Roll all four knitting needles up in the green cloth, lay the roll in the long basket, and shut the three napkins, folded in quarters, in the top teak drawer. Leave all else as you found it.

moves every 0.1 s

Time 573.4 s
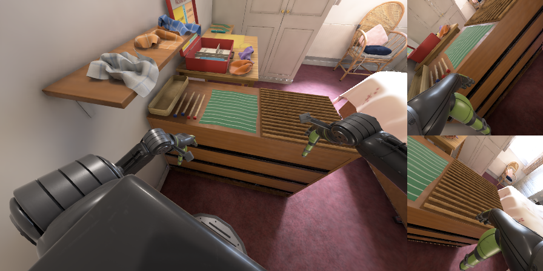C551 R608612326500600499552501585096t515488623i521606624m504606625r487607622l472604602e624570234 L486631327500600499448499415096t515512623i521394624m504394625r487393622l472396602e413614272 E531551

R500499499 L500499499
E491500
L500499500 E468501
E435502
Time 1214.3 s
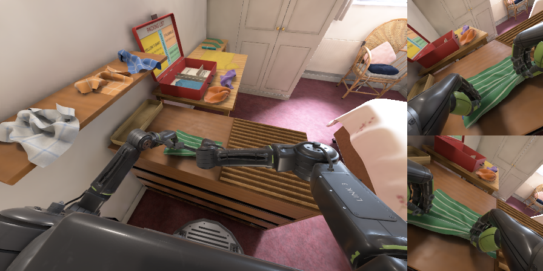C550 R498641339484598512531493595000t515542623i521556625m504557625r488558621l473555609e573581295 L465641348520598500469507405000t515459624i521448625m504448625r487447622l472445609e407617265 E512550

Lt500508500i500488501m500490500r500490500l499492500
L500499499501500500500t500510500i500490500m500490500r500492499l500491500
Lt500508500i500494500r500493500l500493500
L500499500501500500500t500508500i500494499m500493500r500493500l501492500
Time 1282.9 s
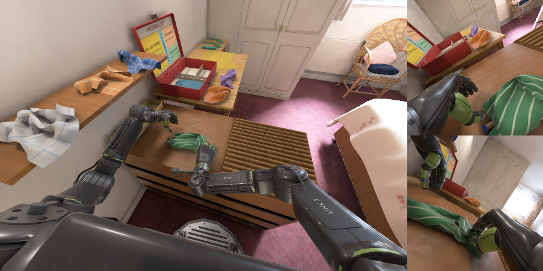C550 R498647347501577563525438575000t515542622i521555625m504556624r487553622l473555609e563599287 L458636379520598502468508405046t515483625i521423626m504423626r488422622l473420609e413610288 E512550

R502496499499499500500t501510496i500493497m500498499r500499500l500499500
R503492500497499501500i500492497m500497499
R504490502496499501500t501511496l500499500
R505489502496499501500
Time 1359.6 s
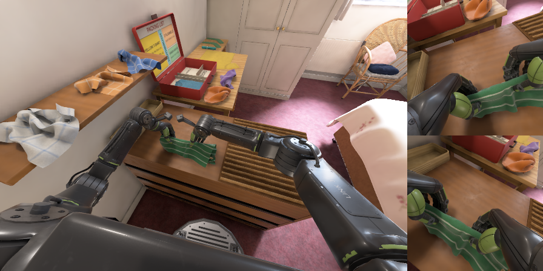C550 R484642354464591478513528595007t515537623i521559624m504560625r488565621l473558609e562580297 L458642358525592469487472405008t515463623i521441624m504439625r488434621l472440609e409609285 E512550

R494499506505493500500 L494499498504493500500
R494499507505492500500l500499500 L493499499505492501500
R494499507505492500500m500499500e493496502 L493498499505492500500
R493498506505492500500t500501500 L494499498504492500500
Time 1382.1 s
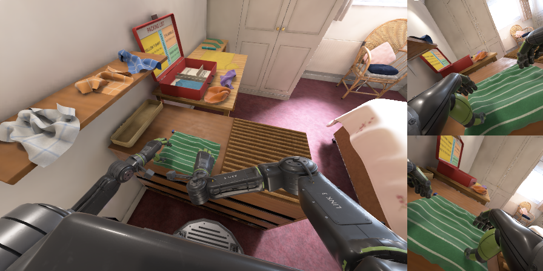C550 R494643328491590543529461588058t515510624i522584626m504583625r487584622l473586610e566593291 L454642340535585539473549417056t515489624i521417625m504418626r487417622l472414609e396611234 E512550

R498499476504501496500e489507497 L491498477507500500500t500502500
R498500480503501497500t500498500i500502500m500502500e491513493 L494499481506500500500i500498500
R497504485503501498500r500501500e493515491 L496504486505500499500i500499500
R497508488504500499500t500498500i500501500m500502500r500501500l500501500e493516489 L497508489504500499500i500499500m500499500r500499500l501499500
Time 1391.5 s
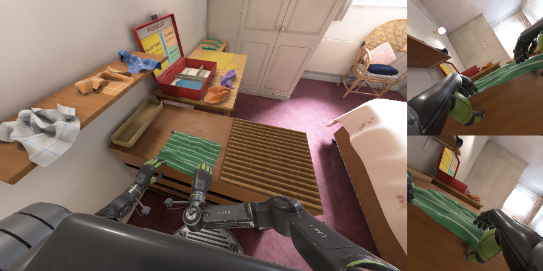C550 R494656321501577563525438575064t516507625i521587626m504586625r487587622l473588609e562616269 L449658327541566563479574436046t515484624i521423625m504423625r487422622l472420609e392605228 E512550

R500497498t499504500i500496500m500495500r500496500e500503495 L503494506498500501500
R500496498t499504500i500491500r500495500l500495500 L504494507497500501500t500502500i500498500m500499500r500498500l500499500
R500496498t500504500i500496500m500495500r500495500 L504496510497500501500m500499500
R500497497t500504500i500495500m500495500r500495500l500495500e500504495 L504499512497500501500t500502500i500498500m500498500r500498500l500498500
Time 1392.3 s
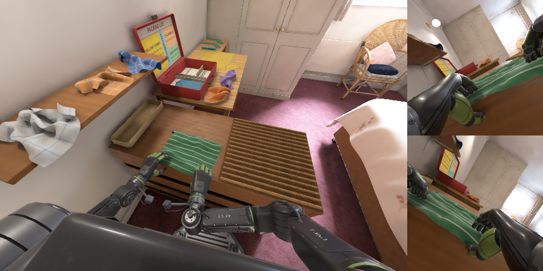C550 R493654319501577563525438575041t515519625i521575626m504575625r487574622l473576609e563618266 L451657334540572558477568431051t515486624i521420625m504420625r487419622l472417609e393607231 E512550

R499497496t500504500i500494500m500495500r500494500l500495500 L500504500
R500497496t500509500i500494500m500490500r500494500l500495500 L501504500
R500497496t500505500i500493500m500495500r500494500l500495500 L501504500
R500498497t500505500i500493500m500494500r500494500l500495500e499504493
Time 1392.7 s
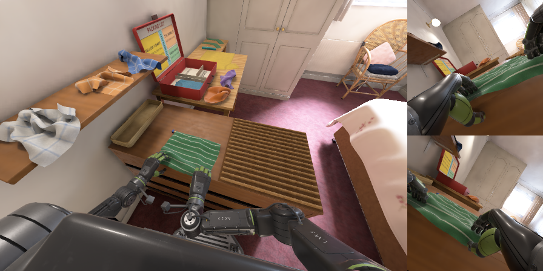C550 R493653317501577563525438575024t515528625i521566626m504567626r487566622l473568609e562619265 L451659334539572558477568431051t515486624i521420625m504420625r487419622l472417609e393608232 E512550

Rt500505500m500500499l500495500 L500501499
Rt500504499i500497499m500497499r500494500l500493500 L500500498t500498500i500501500r500504500l500504500
Rt500508498i500495499m500495499r500494499l500494500 L499500496501500500500t500499500m500502500r500501500l500501500
Rt500507498i500496499r500494499l500496500 L499500495t500499500m500501500r500503500l500503500
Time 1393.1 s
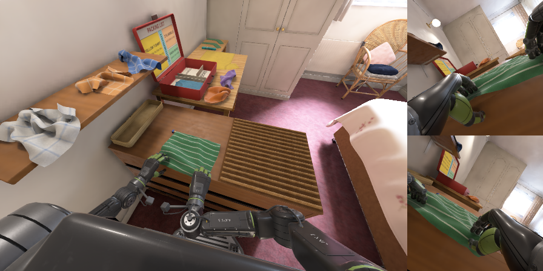C550 R493653317501577564525438575014t515534624i521561625m504564625r487561622l473561609e562620263 L451659333540571558477569431050t515485624i521421625m504419625r487420622l472420609e393607232 E512550

Rt500504499 L499500493501500500500m500502500r500501500l500499500
Rt500502499i500497499r500496500l500498500 L498500492502500499500t500499500m500501500r500503500l500502500
Rm501497499 L498500492502500499500t500495500i500503500m500502500r500505500l500504500
Rt500501500 L498500493502500499500t500499500i500501500m500501500r500502500l500501500
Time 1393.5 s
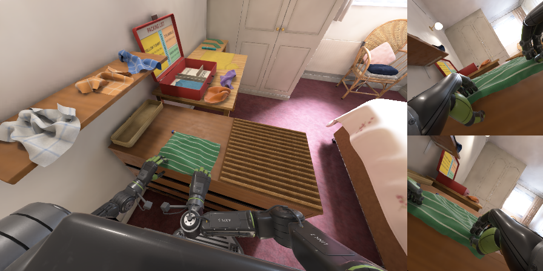C550 R494653315501577564525438574007t515538622i521558625m504562625r487559623l473558609e563621261 L451659329540569560478571433049t515485624i521421625m504420625r487422622l472421609e393606228 E512550

L498500493t500496500i500503500m500502500r500505500l500503500
L498501493501500500500t500501500i500501500r500500499l500498500
Rr501497499 L499500495501500500500m500502500
R500502501i500499500m500497500r501496499l499499500 L500500496501500500500i500499500
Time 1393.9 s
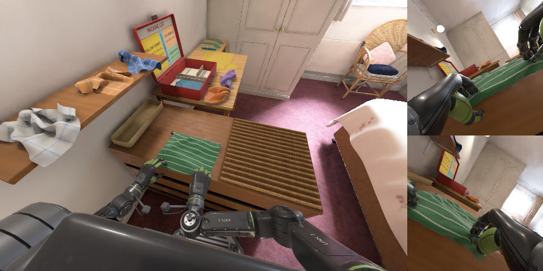C550 R494653315501577564525438574005t515539623i521557624m504562625r487558623l473558609e563621261 L449659325541567562478573435045t515483624i521423625m504421626r487422621l472421609e393605226 E512550

hold
Rt500501500l500499500
R500502500i500499500m500497499
Rl500499500 L500500501m500502499r500500501
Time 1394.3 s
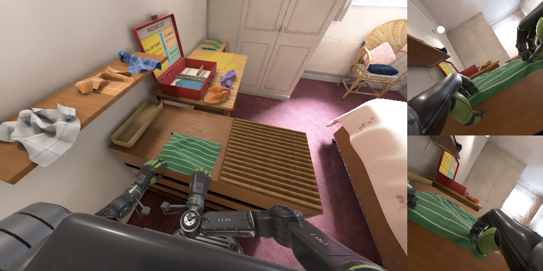C550 R494653315501577564525438574004t515540623i521556624m504561626r487557622l473557609e563621261 L449659325541567562478573435046t515484624i521423625m504422626r487422621l472421609e393605226 E512550

Rt500501500m500496499
Ri500499500 Lm500503499
Rt500501500
Ri500499500l500499500
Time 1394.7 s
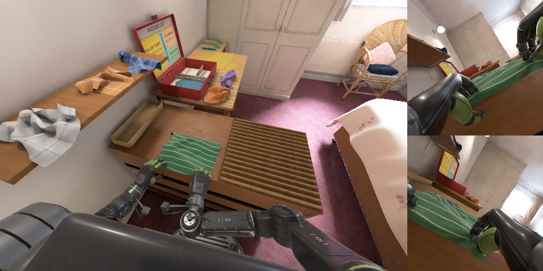C550 R494652315501577564525438574003t516540623i521555624m504561626r487557622l472556609e563621261 L449659325541567562478573435046t515484624i521423625m504422625r487422622l472421609e393605226 E512550

Rt500501500i500499500m500496499
Lr500500499
Ri500499500l500499500 Lm500503500
Rt500502500m500495499
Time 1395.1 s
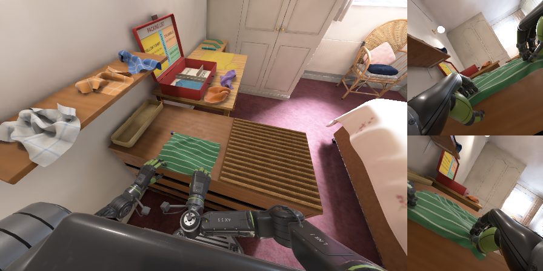C550 R494652315501577564525438574002t516541623i521555625m504561626r487556622l472555609e563621261 L449659325541567562478573435046t515484624i521423625m504422625r487422621l472421609e393605226 E512550

Ri500498499
Rl500499500
Rt500503499i500497499m500494498 Lr500500501
Rt500504499r500497499l500499500
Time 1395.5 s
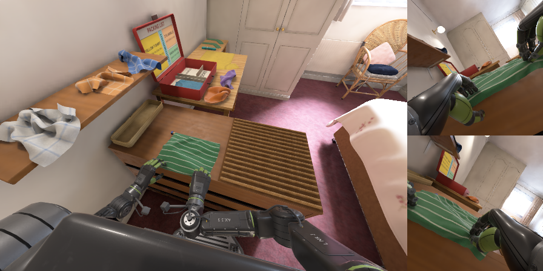C550 R494652315501577564525438574001t515541623i521554624m504561626r487556622l472554609e563621261 L449659325541567562478573436046t515483624i521423625m504422625r487422621l472421609e393605226 E512550

Rt500505498i500497499
Rt500504499m501494498
Rt500502499
hold
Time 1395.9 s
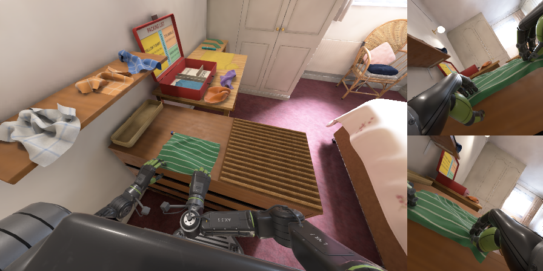C550 R494652315501577564525438574000t515542623i521554624m504560626r487556622l473553609e563621261 L449659325541567562478573436046t515483624i521423625m504422625r487422622l472421609e393605226 E512550

Rt500501500i499498500
hold
Lm499503500
Rt501501499l500499500
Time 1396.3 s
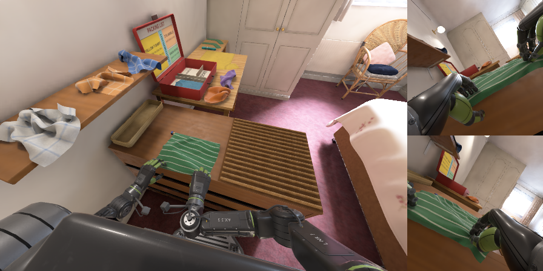C550 R494652315501577564525438574001t515541623i521554625m504560626r487555622l473553609e563621261 L449659325541567562478573436046t515483624i521423625m504422625r487422622l472421609e392605226 E512550

Rt501500500i500499500
Rt501499500 Lm500503500
Rm500495499r500499499
Rt500499501i500501500
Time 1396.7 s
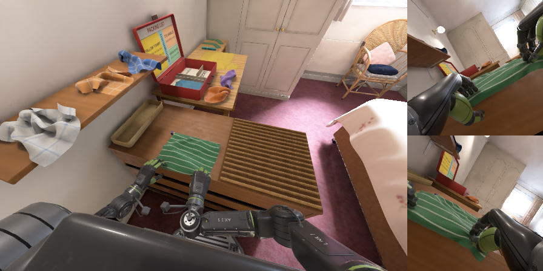C550 R494652315501577564525438574002t515540623i521553625m504560627r487556622l473552609e563621262 L449659325541567562478573436046t515483624i521423625m504423626r487422622l472421609e392605226 E512550

hold
Rt500499500r501499500
Rr501500500l500499500
Ri500499500
Lm501503499
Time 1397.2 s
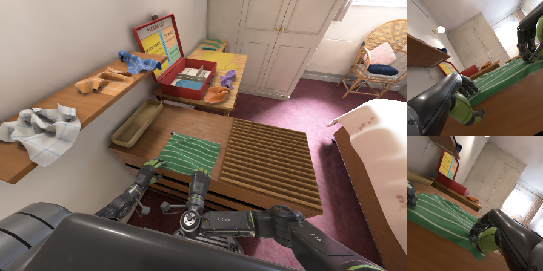C550 R494652315501577564525438574004t515539624i521554625m504561627r488557622l473551609e563621262 L449659325541567562478573436046t515484624i521423625m504423626r487422622l472421609e392605226 E512550

hold
hold
R500503498t500499500i500502500m500496498r500501500l499503500
R499503495t500494500i500507500m500500498r500505500l499507500
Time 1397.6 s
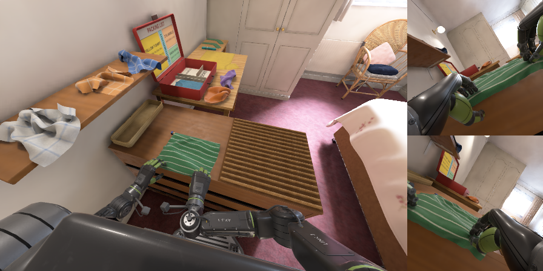C550 R493652315501577564525438574005t515538624i521554625m503561627r488558622l472553609e563621261 L449659325541567562478573436046t515483624i521423625m505423625r487422622l472421609e393605226 E512550

R499502494t500492500i500510500m500502498r500506500l500510500
R499501494t500493500i500509500m501502498r500506500l500511500e499505492
R499500494t500493501i500508501m501505499r500506500l500508500 Lm499503500
R499500495t500493501i500507501m500507500r500507500l500509500
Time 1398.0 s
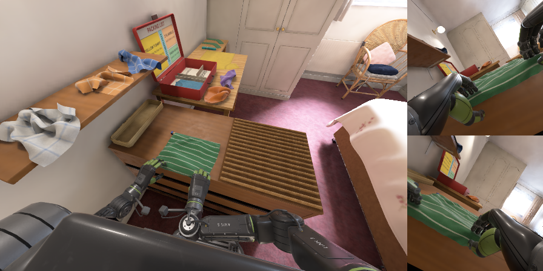C550 R493653312501577563525438575020t515530624i521565625m504565625r488565622l472565609e563622259 L449659325541567562478573436046t515484624i521423625m504423625r487422622l472421609e393605226 E512550

R499500497t500494500i500505500m500506500l500508500
R500501499501500500500t500494500i500505500m500505500r500505500l500508500 Ll500499500
R500503499t500495500i500504500r500504500l500506500
R500505499501500500500t500494500i500506500m500505500r500506500l500506500
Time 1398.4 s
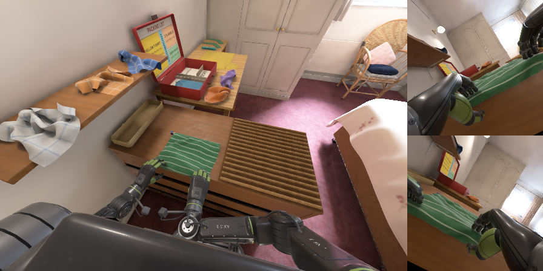C550 R492654311501577564525437574036t515521624i521572626m504573625r488573622l472575609e562623258 L449659325541567562478573436046t515484624i521423625m504423625r487422622l472420609e393605226 E512550

R500505499501500500500
R501506499501500500500t500495500i500505500m500505500r500505500l500505500 Lt500501500m500502499
R501506499501500499500t500495500i500504500m500504500r500504500l500504500 L501500500499500500500
R501506499501500499500i500504500m500504500r500504500l500504500
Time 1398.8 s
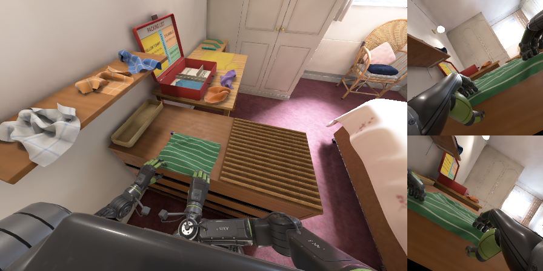C550 R492656310502575566524436573050t514515624i521580626m504580625r488579622l472581609e561623257 L449659325541567562478573435046t515484624i521423625m504422625r487422622l472420609e393605226 E512550

R500507500501500500500
R501508501t501498500i500501500m500502500r500502500l500502500 Li500499500m500502500r500499500
R501508500500500500500 L501501501499500500500m500501500
R502509500t500497500i500498500m500501500r500502500l500502500
